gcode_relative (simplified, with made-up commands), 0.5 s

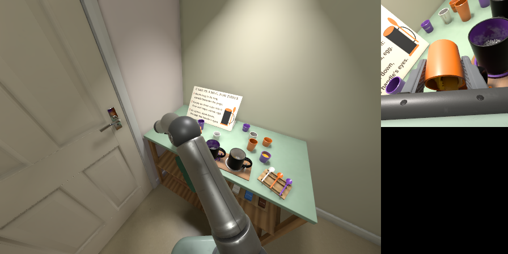R 624 91 148, 18 -93 -32, -93 -5 -37, 51. Camera 18 148 668, 78 -2 -63, -3 -100 0

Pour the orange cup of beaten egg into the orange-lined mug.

G91 G1 X-0.2 Y9.1 Z4.4 A-16.5 B0.3 C-0.1 S41.0
